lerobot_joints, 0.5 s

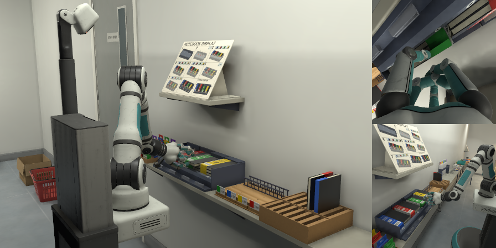R joints -54 25 121 -106 51 143, 549 363 115, 91 0 -41, 41 1 91, 39, tips 0 -25 147, -15 4 116, 17 23 146, -17 23 146, 20 8 90. Torso joints 559. Base. Camera -465 -1173 637, 54 82 -19, 84 -55 -2
{"j1.pos": -54.4, "j2.pos": 24.9, "j3.pos": 120.7, "j4.pos": -105.5, "j5.pos": 50.7, "j6.pos": 143.1, "grip.pos": 25, "thumb_x.pos": 0.0, "thumb_y.pos": -25.2, "thumb_z.pos": 146.9, "index_x.pos": -15.3, "index_y.pos": 4.1, "index_z.pos": 115.9, "middle_x.pos": 16.8, "middle_y.pos": 23.2, "middle_z.pos": 146.2, "ring_x.pos": -16.7, "ring_y.pos": 23.3, "ring_z.pos": 146.2, "little_x.pos": 20.2, "little_y.pos": 7.6, "little_z.pos": 89.9, "t1.pos": 559.4, "forward.pos": 0.0, "left.pos": 0.0, "turn_left.pos": 0.0}

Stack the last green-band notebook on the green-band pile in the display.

{"j1.pos": -51.8, "j2.pos": 26.5, "j3.pos": 117.9, "j4.pos": -107.2, "j5.pos": 48.9, "j6.pos": 142.2, "grip.pos": 22, "thumb_x.pos": 0.0, "thumb_y.pos": -19.3, "thumb_z.pos": 143.5, "index_x.pos": -17.6, "index_y.pos": 5.7, "index_z.pos": 112.3, "middle_x.pos": 17.0, "middle_y.pos": 23.5, "middle_z.pos": 145.6, "ring_x.pos": -16.1, "ring_y.pos": 22.7, "ring_z.pos": 145.9, "little_x.pos": 20.2, "little_y.pos": 6.6, "little_z.pos": 93.7, "t1.pos": 559.4, "forward.pos": 0.0, "left.pos": 0.0, "turn_left.pos": 0.0}
